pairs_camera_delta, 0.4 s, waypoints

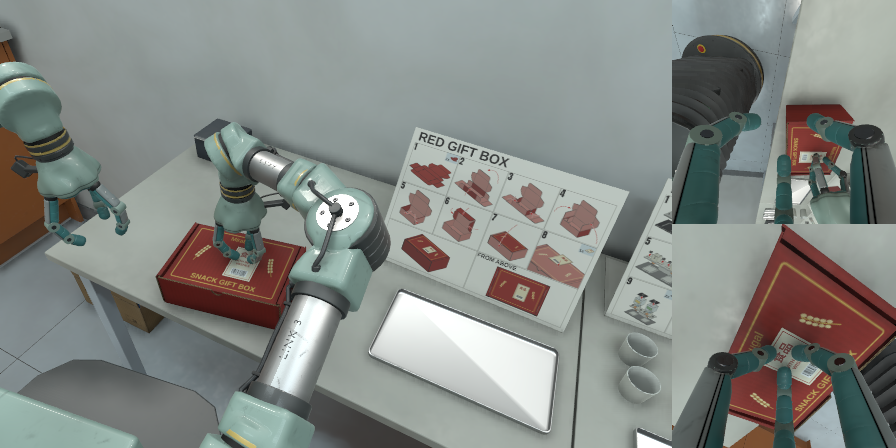R -181 55 893, -6 73 68, -24 65 -72, 21, tips 0 -18 146, 16 9 147, -16 10 146. L -407 3 775, 12 75 65, -27 -61 75, 60, tips 0 38 147, 33 -19 146, -33 -19 146. Base. Camera 746, 6 -74 -67

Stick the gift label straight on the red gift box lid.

R: position x=+0 y=-4 z=-11 rotation rx=-0.5 ry=-0.2 rz=+0.0 grip=+1 thumb thumb_x=+0 thumb_y=-1 thumb_z=+1 index index_x=+0 index_y=+0 index_z=+0 middle middle_x=+0 middle_y=+0 middle_z=+1 | L: position x=-14 y=-7 z=-4 rotation rx=-1.1 ry=-0.9 rz=+0.3 grip=+1 thumb thumb_x=+0 thumb_y=+0 thumb_z=+0 index index_x=+0 index_y=+0 index_z=+0 middle middle_x=+0 middle_y=+0 middle_z=+0 | base forward=+0 left=+0 turn_left=+0.0
